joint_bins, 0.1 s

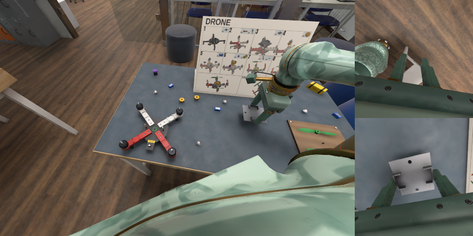R joints 85 100 -82 137 118 -101 10, 305 -405 63, 0 -1 -100, 86 -52 1, 76. L joints 75 82 -56 94 131 -124 -33, 437 519 122, 0 0 -100, 100 3 0, 31. Torso joints 276. Base. Head -20 57. Camera 157 -24 437, 51 -19 -84, -34 -94 0

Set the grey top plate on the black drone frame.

130 116 138 128 141 114 147 150 128 128 128 128 128 128 128 72 128 128 128 128 128 128
